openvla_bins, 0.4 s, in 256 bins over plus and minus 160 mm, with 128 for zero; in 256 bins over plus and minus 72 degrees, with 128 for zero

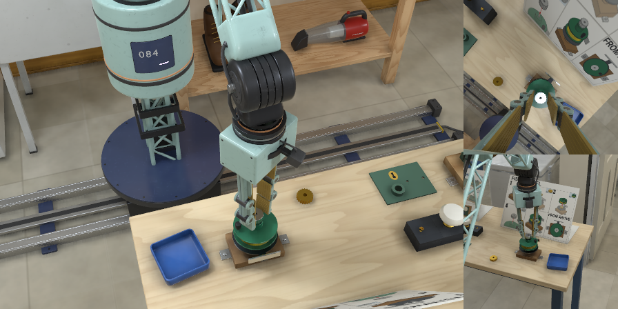R 48 111 1126, 1 67 75, -64 58 -51, 39. Camera 1052, -1 -67 -75

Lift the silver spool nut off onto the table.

128 128 128 128 128 128 29
